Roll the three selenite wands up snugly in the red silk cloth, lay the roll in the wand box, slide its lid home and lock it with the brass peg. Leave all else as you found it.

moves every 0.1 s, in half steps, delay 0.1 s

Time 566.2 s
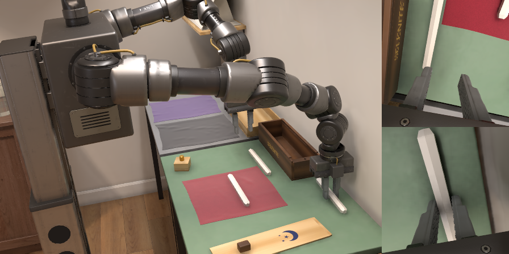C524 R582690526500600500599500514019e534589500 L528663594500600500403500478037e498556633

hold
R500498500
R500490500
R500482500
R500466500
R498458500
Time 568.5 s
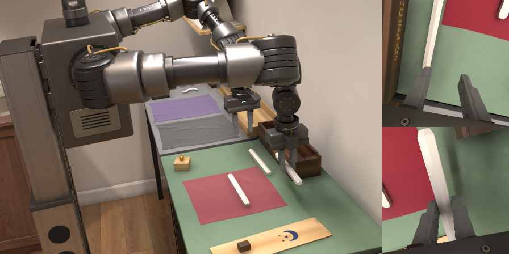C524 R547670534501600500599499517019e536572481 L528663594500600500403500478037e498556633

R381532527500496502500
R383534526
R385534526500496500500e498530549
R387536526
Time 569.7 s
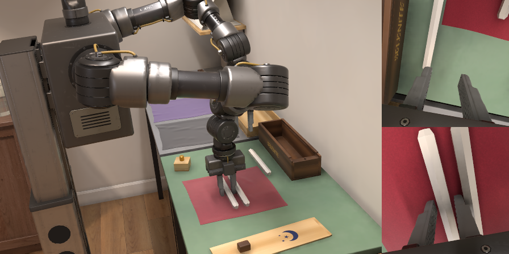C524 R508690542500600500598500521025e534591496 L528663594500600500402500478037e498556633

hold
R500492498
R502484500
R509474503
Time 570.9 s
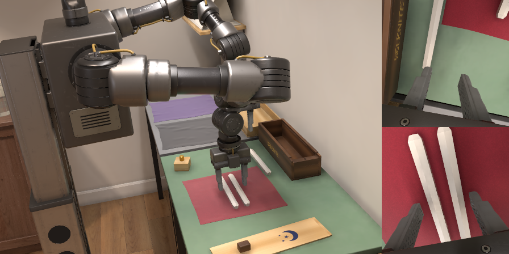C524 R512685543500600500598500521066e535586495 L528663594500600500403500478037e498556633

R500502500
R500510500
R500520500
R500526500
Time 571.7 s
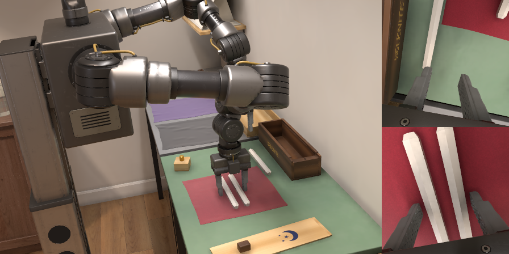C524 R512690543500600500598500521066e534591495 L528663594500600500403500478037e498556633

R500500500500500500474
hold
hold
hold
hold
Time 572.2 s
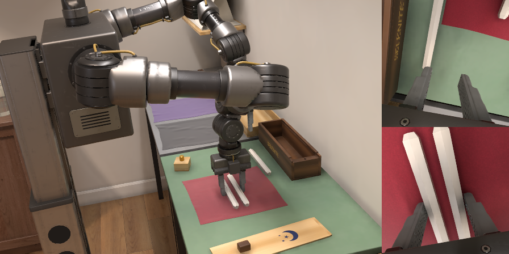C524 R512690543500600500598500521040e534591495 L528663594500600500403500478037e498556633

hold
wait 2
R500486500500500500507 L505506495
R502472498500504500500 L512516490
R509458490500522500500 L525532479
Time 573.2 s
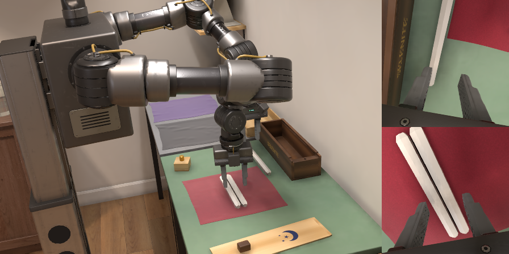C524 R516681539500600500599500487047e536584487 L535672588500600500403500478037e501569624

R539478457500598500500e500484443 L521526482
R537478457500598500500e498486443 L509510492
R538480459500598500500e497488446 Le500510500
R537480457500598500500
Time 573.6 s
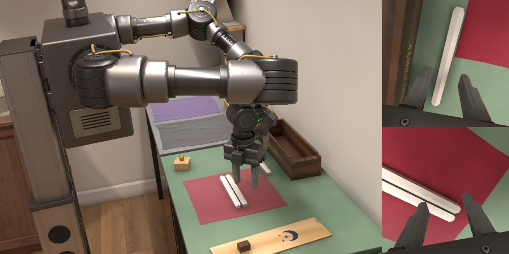C524 R524677530500600500571500430047e535582476 L539677585500600500402500478037e501573620

R540480459500598500500e495474450 L500500502
R539478457500598500500e495470460
R539478457500598500500e495472460
R537478457500596500500e493484457
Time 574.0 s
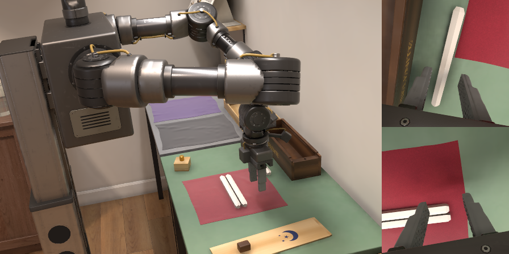C524 R531673522500600500513500401047e534577467 L539677585500600500403500478037e501573621

R539480457500598500500e490490455
R539478457500598500500
R539480457500598500500e489480461
R537478457500598500500e490472467 Le500500500
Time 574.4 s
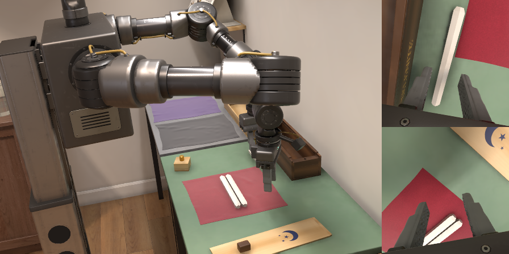C524 R539669514500600501450500414047e532574458 L539677585500600500403500478037e501573621

R538478459500596500500e489474471
R534480462500588500500
R531484466500574500500
R522488476500554500500
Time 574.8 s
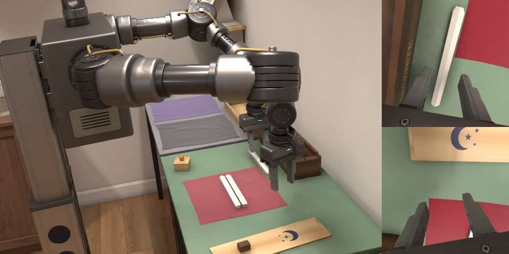C524 R546665506500600500409500459047e530571452 L539677585500600500403500478037e501573621

R512494486498534500500
R505496493498518500500
hold
hold
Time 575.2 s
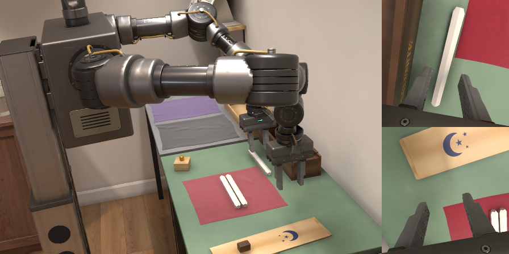C524 R548663503500600500402500479047e530571451 L539677585500600500403500478037e501573621

R500500500
hold
L500508500
L500522500
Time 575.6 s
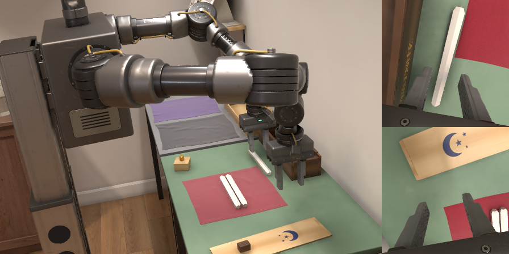C524 R548663503500600500402500479047e530571451 L539677585500600500403500478037e501573621

L502540498
L502552498e501558492
L500556498e499560492
L498548500
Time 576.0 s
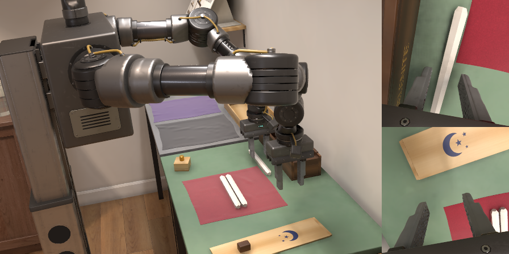C524 R548663503500600500402500479047e530571451 L539685584500600500402500478037e501582619

L500530500
hold
hold
L500500500
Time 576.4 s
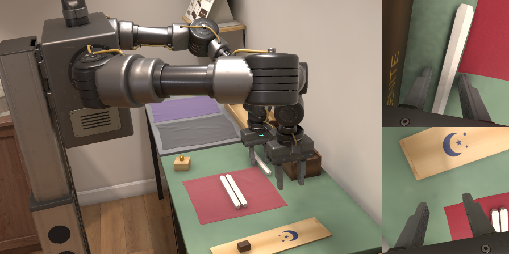C524 R548663503500600500402500479047e530571451 L539690585500600500403500478037e501586618

L500500500500500500476
hold
hold
hold
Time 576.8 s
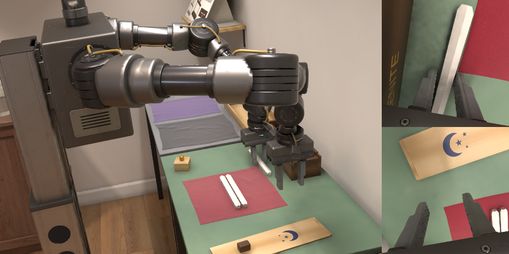C524 R548663503500600500402500479047e530571451 L539690585500600500403500478019e501586618

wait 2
L500496500
L500488500
L500476500
L500460500
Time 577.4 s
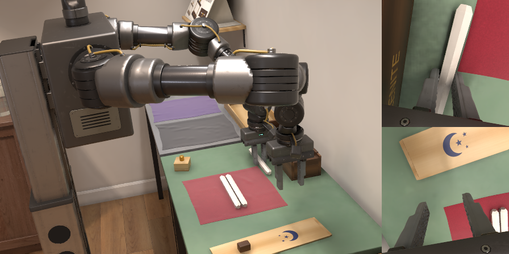C524 R548663503500600500402500479047e530571451 L539688584500600500403500478018e501584619

L498456502
L500464502
L500478500
hold
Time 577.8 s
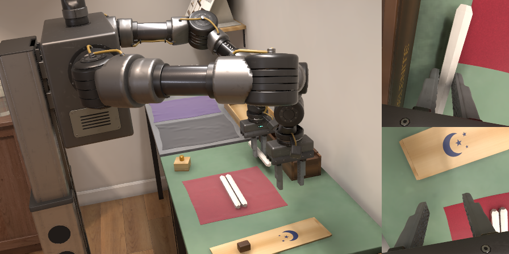C524 R548663503500600500402500479047e530571451 L539682585500600500403500478018e501579621

hold
hold
hold
L492498491
L486498480
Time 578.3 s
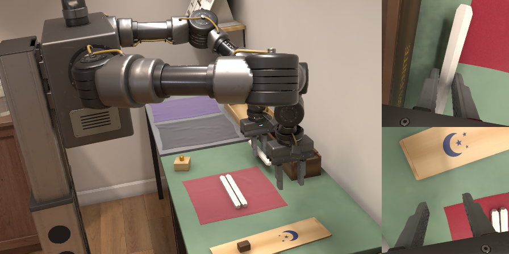C524 R548663503500600500402500479047e530571451 L539681584500600500403500478018e501579620

L474496456
L463496437
L451494417e504496455
L446492408500502500500
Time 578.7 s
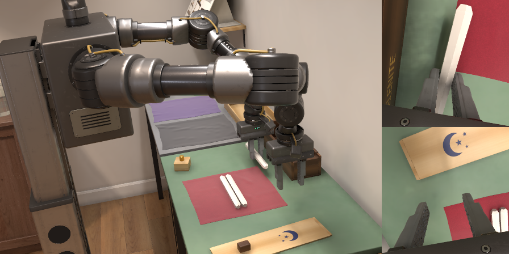C524 R548663503500600500402500479047e530571451 L534681575500600500403500478018e502579616

L443492402
L443492402
L443494402
L446496410
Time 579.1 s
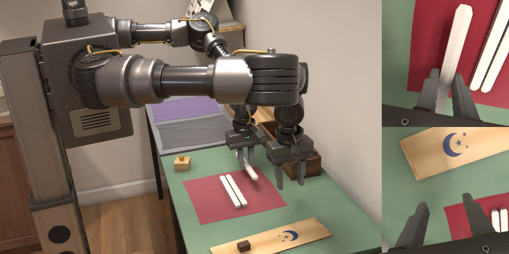C524 R548663503500600500402500479047e530571451 L523679557500600500402500478018e501579603

L455508425
L467520449
L483526472
L494526491
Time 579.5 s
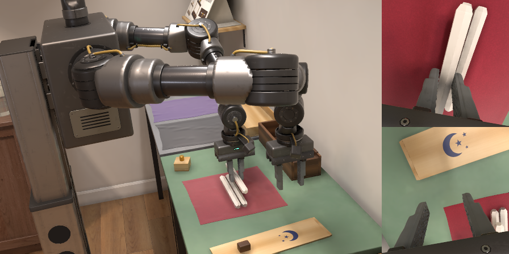C524 R548663503500600500402500479047e530571451 L515682543500600500402500479018e500583594

L500520500
L500516502500502500511
L498510500
L500504500500500500500
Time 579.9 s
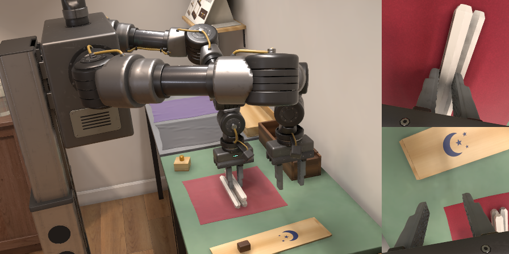C524 R548663503500600500402500479047e530571451 L515686543500600500402500479018e500586593

hold
hold
hold
R499502506500500500477 L498488500
R500508510 L500476502
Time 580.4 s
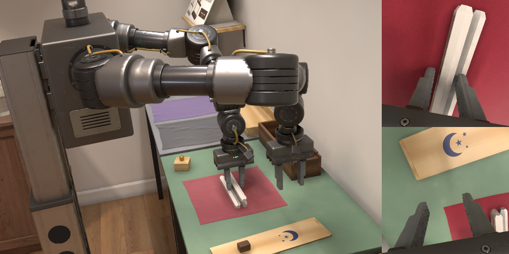C524 R548663503500600500402500479047e530571451 L515686543500600500402500479029e500586594

R497516521 L508462513
R497524531 L522460531
R498534545 L543472560
R497540555 L557490584
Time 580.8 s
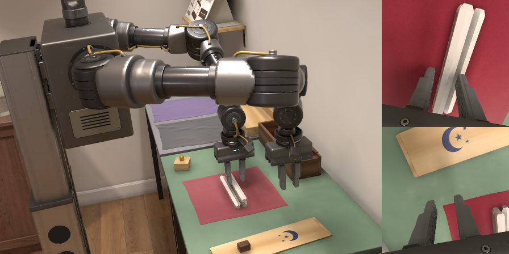C524 R548667508500600500402500479024e532574456 L517679546500600500402500479029e501580599

R498544559 L566502598
R498544561 L568504598
R497540551 L562504587
R495532541 L551504574
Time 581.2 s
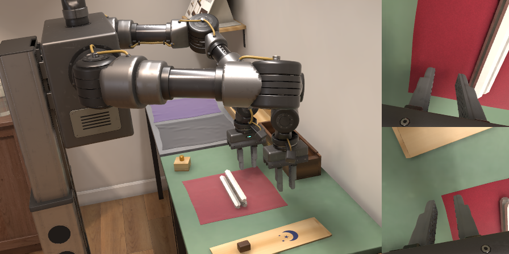C524 R548675519500600500402500479024e534581468 L530679564500600500402500479029e502580611

R498520527 L537502552
R499512516 L524502532
L511500516
R498502502
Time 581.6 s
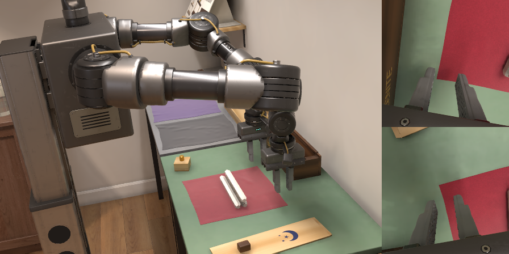C524 R547679524500600500402500479024e535583472 L537680574500600500402500479029e502580615

hold
hold
hold
R500514500e501500504 L498514498500500500494
R498530498e499512504 L496530499e499516492
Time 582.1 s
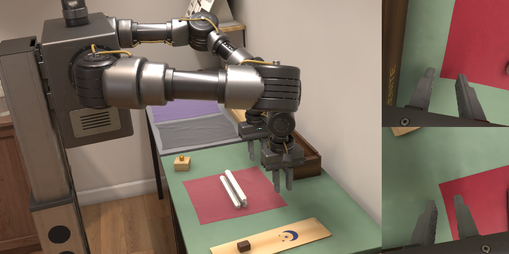C524 R547680524500600500402500479024e535583472 L537679574500600500402500479029e502580615

R498546498 L494548499
R498550500 L496552499
R498544500 L496544499
R498528500 L500528500
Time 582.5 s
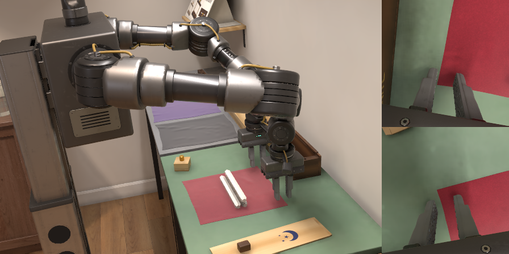C524 R547688524500600500402500479024e534589473 L536688574500600500402500479023e501586612

R498514500 L500514502
R498506500
hold
hold
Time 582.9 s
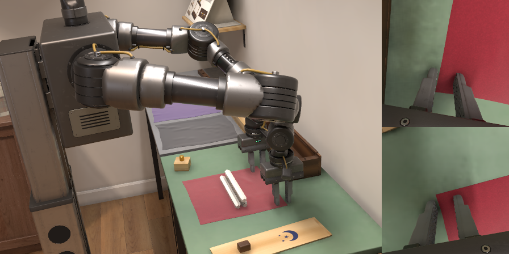C524 R547690524500600500402500479024e534590474 L536690574500600500402500479023e501587612

R498506498500500500494 L498506500500500500494
R494504499500500500488 L494504499500500500488
R491504497 L492504499
R493504497502500500495 L492504499500500500489
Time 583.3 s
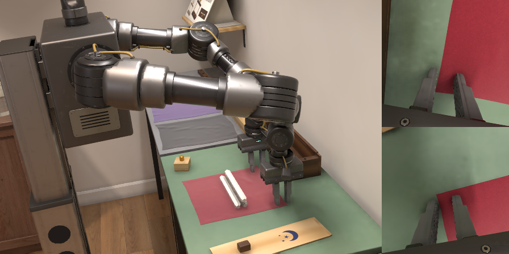C524 R546690524500600500402500479012e534590473 L535690574500600500402500479012e501587613

R493504497 L494504499
R493504497500500500495 L494504499500500500495
R491504497 L494504499
L494504501
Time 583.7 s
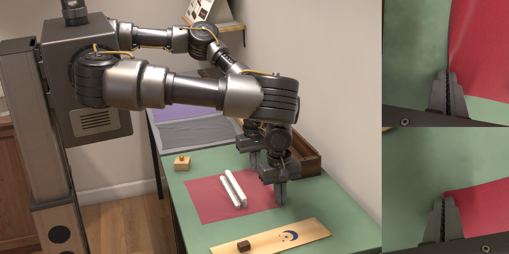C524 R545690524500600500402500479002e534590472 L534690573500600500402500479001e501587613

hold
R498504498
L498504500
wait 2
R491494497 L494494499
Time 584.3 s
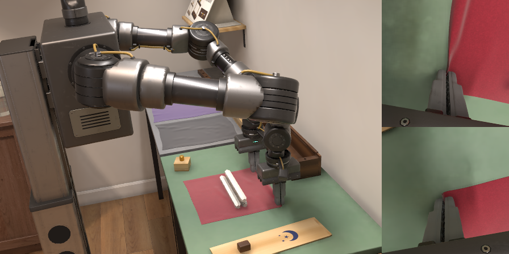C524 R544690524500600500402500479002e534590472 L533690573500600500402500479001e501587614

R485480494 L487480498
R470460493 L471460495
R452446490 L454448492
R433444485 L433446489e502454526
